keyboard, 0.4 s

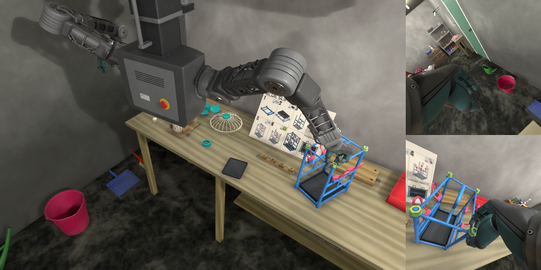R 507 783 766, -1 100 0, 95 1 31, 29, tips 15 25 124, 23 69 125, 6 69 125, -10 40 66. L -545 625 1367, -1 100 0, 77 1 63, 26, tips 15 -26 124, 24 -68 126, 6 -67 125, -10 -40 66. Base. Camera 1078, -2 63 78, 100 3 0

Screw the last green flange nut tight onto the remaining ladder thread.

R> a1 r1 s1 q21 x1
